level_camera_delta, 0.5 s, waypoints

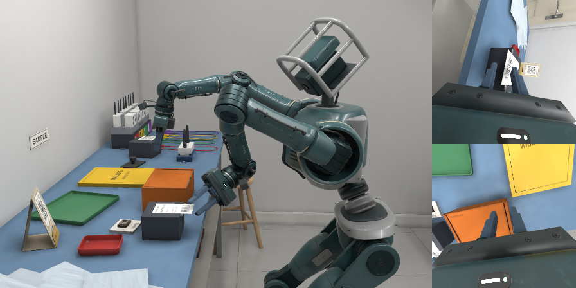R -215 420 1676, -20 98 1, 7 1 100, 30. L -64 512 1312, -71 43 -55, -52 -85 1, 31. Base. Camera 590, 0 24 97, 100 1 0

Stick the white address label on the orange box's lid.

R500500500 L494500501500500500469 B500500500
